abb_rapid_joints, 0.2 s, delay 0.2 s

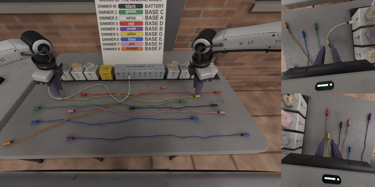R joints 108 34 -126 89 -86 78 139, 511 -292 76, 1 -30 -96, -100 -3 0, 24. L joints 84 57 -91 89 -107 94 125, 492 420 76, -2 30 -96, 100 4 -1, 26. Torso joints 290. Base. Head 0 53. Camera 144 0 511, 61 0 -79, 0 -100 0
T_ROB_R: MoveAbsJ [107.8,34.2,-126.1,89.2,-85.9,77.9,139.1], vmax, fine, tool0;
T_ROB_R: g_MoveTo 24.5;
T_ROB_L: MoveAbsJ [84.4,56.7,-91.3,89.4,-106.8,94.4,125.5], vmax, fine, tool0;
T_ROB_L: g_MoveTo 25.5;
Set_torso [289.5];
Set_base [0.0,0.0,0.0];
Set_head [0.1,52.6];

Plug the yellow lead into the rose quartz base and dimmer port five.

T_ROB_R: MoveAbsJ [104.0,40.5,-126.2,89.8,-91.5,75.2,134.9], vmax, fine, tool0;
T_ROB_R: g_MoveTo 21.9;
T_ROB_L: MoveAbsJ [80.4,57.8,-93.0,86.6,-109.3,87.7,121.9], vmax, fine, tool0;
Set_torso [287.1];
Set_head [0.2,52.6];
